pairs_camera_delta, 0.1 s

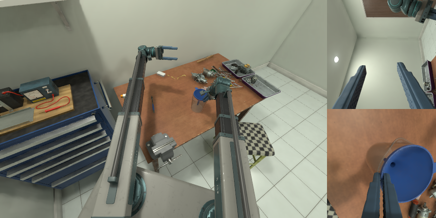R 293 -64 921, -9 30 95, -15 -95 29, 4. L 79 -360 841, 93 19 -30, 7 72 69, 55. Camera 1582, 0 -63 -78

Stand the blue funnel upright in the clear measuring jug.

R: position x=+0 y=+0 z=-1 grip=+26 | L: position x=+0 y=+0 z=+0
